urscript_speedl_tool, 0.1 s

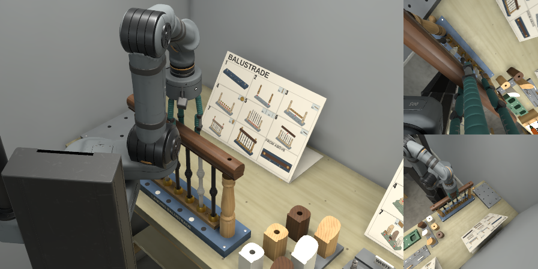R -60 935 1178, -1 100 -1, 73 1 69, 59. Base. Camera 2083, -1 63 78, 100 1 0

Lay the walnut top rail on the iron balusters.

speedl(in_tool([-0.005, 0.002, 0.028, 0.00, 0.00, 0.00]), a=5)
rq_move(159)
set_base([0.000, 0.000, 0.00])
